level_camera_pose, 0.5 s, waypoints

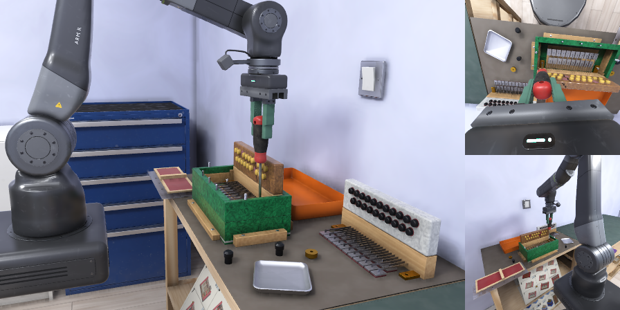R 64 151 862, 0 100 0, -49 0 87, 31. Base. Camera 387, 0 23 97, 100 -1 0
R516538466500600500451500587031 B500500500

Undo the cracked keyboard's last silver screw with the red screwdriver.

R516541465500600500451500587000
